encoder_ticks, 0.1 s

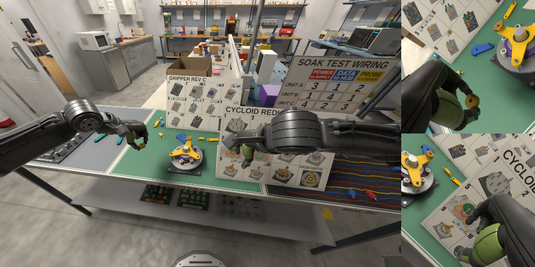R joints 95 49 -78 139 68 -93 81, 379 -130 1051, 0 0 -100, 99 11 0, 25, tips 15 19 124, 15 75 125, 7 44 74, -10 40 66, -21 39 59. L joints 78 66 -70 116 74 -66 25, 477 236 1010, 0 0 -100, -90 44 0, 10, tips 16 -29 124, 15 -64 126, 7 -45 63, -10 -43 56, -22 -41 51. Torso joints 419. Base. Head 0 41. Camera 107 1 1396, 75 0 -66, 0 -100 0
3132,2608,1163,3628,2817,989,2967,25,15,19,124,15,75,125,7,44,74,-10,40,66,-21,39,59,2937,2797,1252,3370,2893,1293,2335,10,16,-29,124,15,-64,126,7,-45,63,-10,-43,56,-22,-41,51,419,0,0,2048,2049,2518

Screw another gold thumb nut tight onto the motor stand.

3132,2608,1163,3628,2817,990,2966,25,15,20,124,15,75,126,7,44,73,-10,40,66,-21,39,59,2942,2762,1244,3403,2804,1235,2503,0,17,-41,120,17,-50,122,7,-45,63,-10,-43,56,-21,-41,51,419,0,0,2048,2050,2517
